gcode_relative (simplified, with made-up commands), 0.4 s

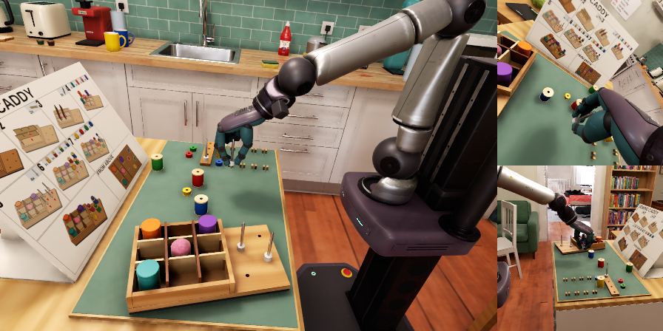R 499 29 960, 3 -1 -100, 98 -19 3, 6, tips 15 33 124, 24 55 126, 6 54 125, -10 43 56, -22 42 51. Base. Camera 551 626 1310, -13 -84 -52, -99 10 10

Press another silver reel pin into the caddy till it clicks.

G91 G1 X-28.3 Y86.8 Z-16.3 A-0.2 B0.0 C11.0 S0.0
